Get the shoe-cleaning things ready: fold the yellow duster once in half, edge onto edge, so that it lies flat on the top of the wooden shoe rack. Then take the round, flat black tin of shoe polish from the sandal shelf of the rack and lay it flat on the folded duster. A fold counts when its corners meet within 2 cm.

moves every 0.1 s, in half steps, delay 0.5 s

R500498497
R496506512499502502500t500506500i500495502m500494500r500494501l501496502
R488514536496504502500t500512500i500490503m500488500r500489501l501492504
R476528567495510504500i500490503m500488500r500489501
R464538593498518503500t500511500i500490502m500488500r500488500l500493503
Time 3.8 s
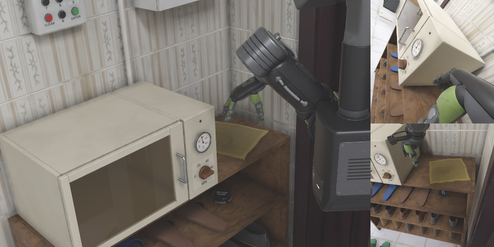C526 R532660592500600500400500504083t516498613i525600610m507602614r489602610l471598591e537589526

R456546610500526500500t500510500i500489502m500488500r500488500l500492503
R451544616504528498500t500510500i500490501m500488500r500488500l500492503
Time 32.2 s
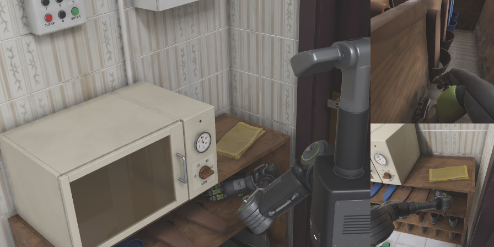C526 R516758638463561570409494458083t516498613i525601609m506602614r489601610l471597591e536715546

R481504531
R482502529t500503500i500497501m500497500r500497501l500498501
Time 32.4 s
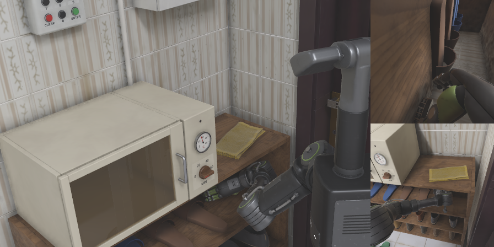C526 R512760641464562569411498455083t516498613i525601609m506602614r489601610l471597591e536715549

R484502528500500500500t500505500i500495502m500495500r500495501l500496502
R487500523m500495500
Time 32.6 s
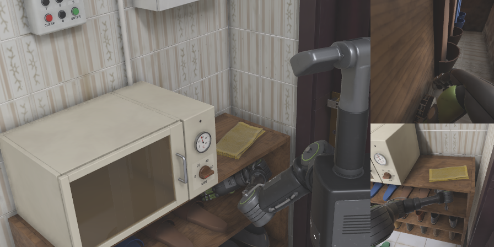C526 R509761645464563569411499454083t516498613i525601609m506602614r489601610l471597591e537714553

R495498514t500504500i500496501m500495500r500497500l500495502
R498498503t500504500i500495501m500495500r500499499l500495502
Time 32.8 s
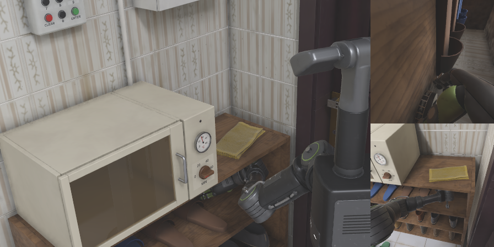C526 R507762648464563569411500454083t516498613i525601609m506602614r489601610l471597591e538713556

Rt500504500i500499500m500495500r500501498l500495502
Rt500504500m500495500l500495502
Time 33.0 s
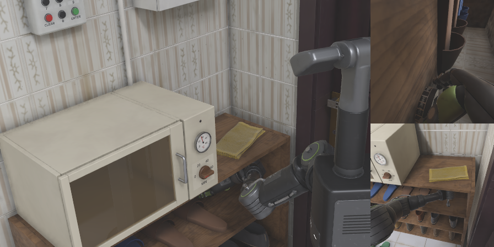C526 R505762651464563569411500454083t516499614i525599610m506601614r489599611l471595592e539713560

Rt500499500m500495500r500502498l500495501
Rm500495500r500499499
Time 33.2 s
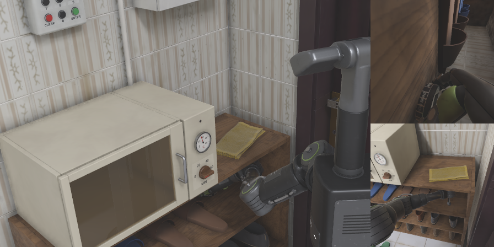C526 R504763654464563569411500454078t516503614i525596611m506598614r489593613l471591594e540712563

Rm500495500r500495500l500497501
Ri500501500m501500500l500503499
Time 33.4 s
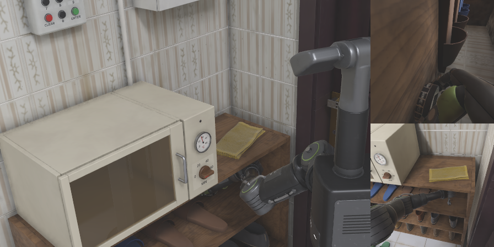C526 R504763654464563569411500454072t516505614i525591612m506595614r489591613l472586596e540711563

Rt500507500i500495501m500499500r500493500l500504499
Rt500515500i500492501m500498500
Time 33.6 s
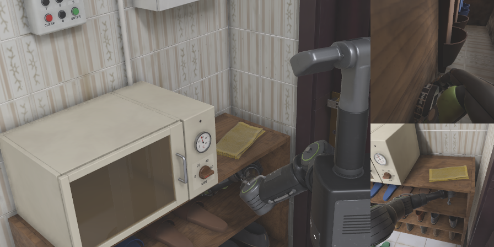C526 R504763654464563569411500454069t516506614i525591612m506592614r489592612l472584597e540711563

Rt501519499i500490501m500495500
Rt501517500
Rt501518499i500491501m500493500r500498500l500501500
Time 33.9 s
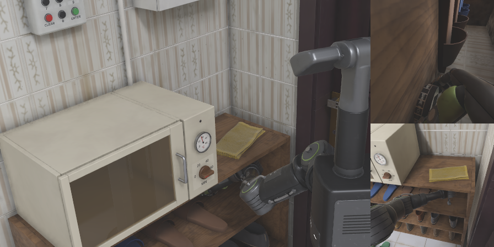C526 R504763654464563569411500454069t516504614i525591612m506589614r489591611l472580598e540711563

R509490495502500504500e502510491
R523472483506500512500
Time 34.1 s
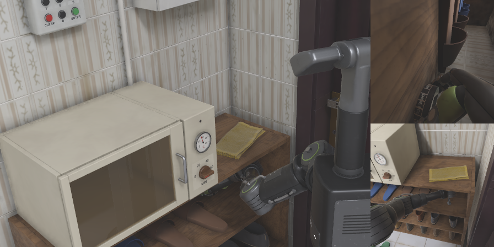C526 R504763654464563569411500454069t516504614i525590613m507589614r489587611l472581598e540711563

R550462468510504520500i499490501
R576460457515508527500
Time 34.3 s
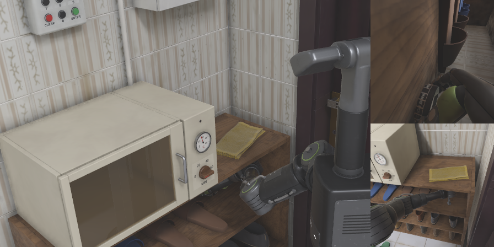C526 R504763654464563569411500454065t516507613i525588613m506589614r489584611l472582597e540711563

R597468453513510525500
R605470452511512516500e504518462
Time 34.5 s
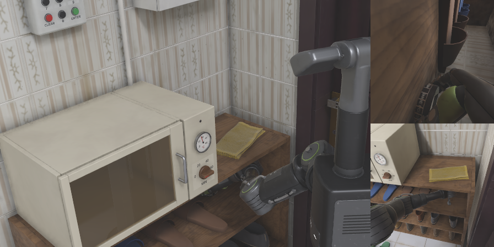C526 R504763654464563569411500454065t516507614i525588613m507589614r489583611l472582597e540711563

R606470450505512506500e506516466
R603468448502512501500e506512472
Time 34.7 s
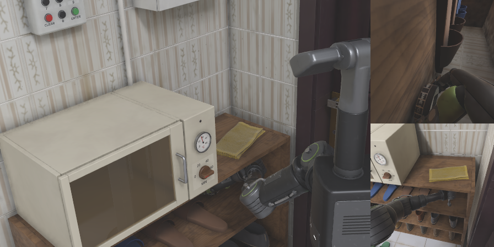C526 R507760652461559571411496454065t516507613i525588613m507589614r489583611l472583597e540713561

R602466450500512497500e506510479
R602464450496512495500e508510486
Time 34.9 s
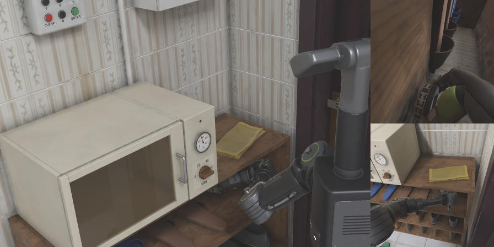C526 R515756648458552575410490457065t516507613i525588613m507589614r489583611l472583597e538714556

R601462451495512494500
R601458451495512494500t502518500i499492501e523518493
